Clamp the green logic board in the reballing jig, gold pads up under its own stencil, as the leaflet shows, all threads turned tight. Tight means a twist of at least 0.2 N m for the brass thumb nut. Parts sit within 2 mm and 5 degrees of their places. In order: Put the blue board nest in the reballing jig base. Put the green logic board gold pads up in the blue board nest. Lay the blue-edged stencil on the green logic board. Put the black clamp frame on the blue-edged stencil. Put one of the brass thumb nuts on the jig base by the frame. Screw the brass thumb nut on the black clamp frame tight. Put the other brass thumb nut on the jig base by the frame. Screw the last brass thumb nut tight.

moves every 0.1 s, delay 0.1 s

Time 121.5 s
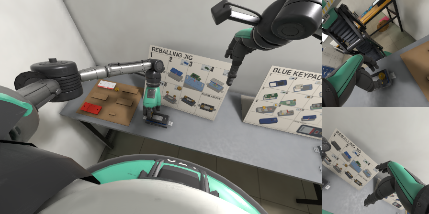C558 R551565325500600500524500597096t515488623i521606624m504606625r487607622l472604602e617537257 L487642331500600500512500599034t515478624i524429625m506429625r490460566l479461559e435562309

L500501500
hold
hold
hold
L492498507500490500500
L483497515500480500500e483495498
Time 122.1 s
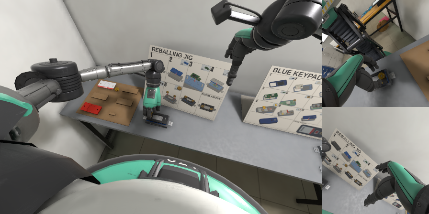C558 R551565325500600500524500597096t515488623i521606624m504606625r487607622l472604602e617537257 L486642332500600500507500600034t515478624i524429625m506429625r490460566l479461559e434562309

L475496521500471499500e477494497
L471496525500465499500e473495494
L468497528500460499500
L466498530500458499500
L465498531500458500500
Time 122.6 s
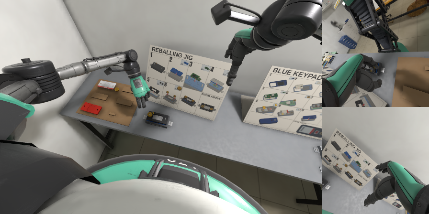C558 R551565325500600500524500597096t515488623i521606624m504606625r487607622l472604602e617537257 L471640346500600499443501582034t515478624i524429625m506429625r490460566l479461559e420560305

L465499531501457500500
L465499531501457500500
L465500531501457500500e477494488
L465501532501457500500
L465501532501457499500
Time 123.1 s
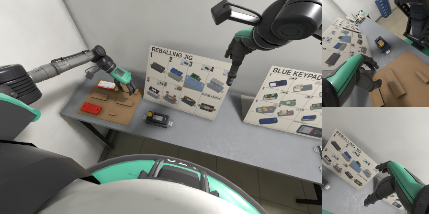C558 R551565325500600500524500597096t515488623i521606624m504606625r487607622l472604602e617537257 L452640364500600499401500515034t515478624i524429625m506429625r490460566l479461559e408558299

L466503530501458499500
L467504529501459500500
L472509526501464500500
L478514521501472500500
L489519512500484500500
